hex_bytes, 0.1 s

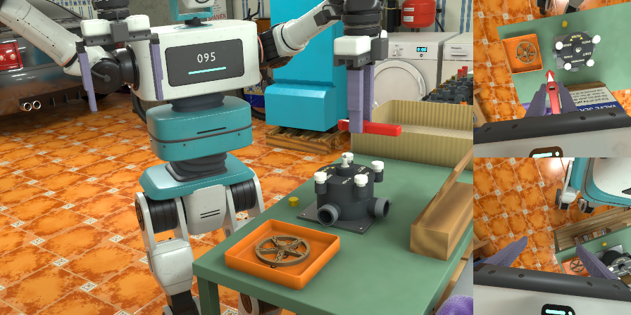R -247 220 1021, 0 100 0, 92 0 40, 128. L 214 274 906, 0 100 0, 60 0 80, 31. Camera 528, -2 34 94, 100 7 0

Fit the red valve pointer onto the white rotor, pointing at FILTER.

800800800800800800000864875775800800800FF4
